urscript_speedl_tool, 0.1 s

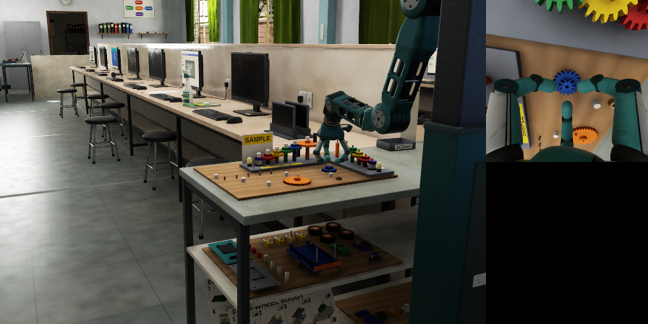R 314 432 1740, 0 100 0, 6 0 -100, 36, tips 0 -27 137, 23 13 136, -23 13 136. Base. Camera 1241, 0 24 97, 100 0 0

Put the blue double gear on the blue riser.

speedl(in_tool([0.000, 0.000, 0.000, 0.00, 0.00, 0.00]), a=5)
rq_move(193)
set_thumb([0.000, 0.000, 0.000])
set_index([0.000, 0.000, 0.000])
set_middle([0.000, 0.000, 0.000])
set_base([0.000, 0.000, 0.00])
